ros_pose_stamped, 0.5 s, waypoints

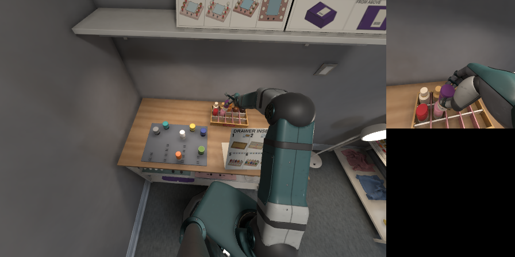R 646 376 188, 3 49 -87, 100 -6 0, 30, tips 15 23 124, 24 68 126, 6 69 126. Base. Head 35 58. Camera -4 213 850, 43 30 -85, 58 -82 0
pose: {position: {x: 0.6458, y: 0.3763, z: 0.1883}, orientation: {x: -0.703, y: -0.664, z: -0.184, w: 0.175}}
gripper: {position: 0.0305}
thumb: {thumb_x: 0.0149, thumb_y: 0.0229, thumb_z: 0.1244}
index: {index_x: 0.0235, index_y: 0.0681, index_z: 0.1256}
middle: {middle_x: 0.0058, middle_y: 0.0688, middle_z: 0.1258}
base: {forward: 0.0000, left: 0.0000, turn_left: 0.000}
head: {pan: 0.615, tilt: 1.014}

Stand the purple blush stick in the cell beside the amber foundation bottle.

pose: {position: {x: 0.6750, y: 0.3426, z: 0.1292}, orientation: {x: -0.722, y: -0.644, z: -0.187, w: 0.167}}
gripper: {position: 0.0161}
thumb: {thumb_x: 0.0159, thumb_y: 0.0361, thumb_z: 0.1214}
index: {index_x: 0.0226, index_y: 0.0605, index_z: 0.1239}
middle: {middle_x: 0.0056, middle_y: 0.0613, middle_z: 0.1236}
base: {forward: 0.0001, left: 0.0000, turn_left: 0.000}
